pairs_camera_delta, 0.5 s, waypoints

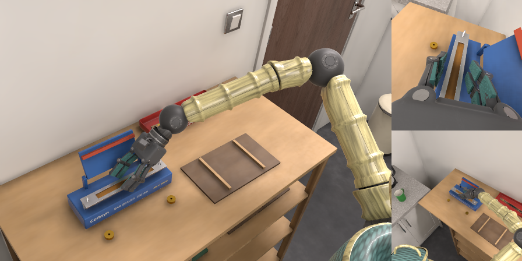R -213 143 1224, -65 76 6, -63 -57 53, 52. Base. Camera 1054, 9 -73 -68

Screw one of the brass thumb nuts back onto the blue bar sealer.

position x=+4 y=-29 z=-31 rotation rx=+13.7 ry=-12.5 rz=-3.9 | base forward=+0 left=+0 turn_left=+0.0
